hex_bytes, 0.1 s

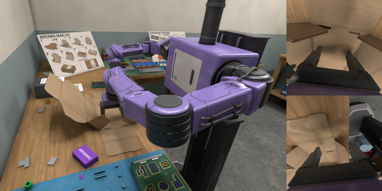R -116 414 850, 12 93 -35, 94 1 34, 88. L -109 437 646, -10 96 26, -94 0 -34, 80. Base. Camera 455, 3 45 89, 100 -6 0

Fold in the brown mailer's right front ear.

7BB76980081282D7F149880080080080080080025D800800800
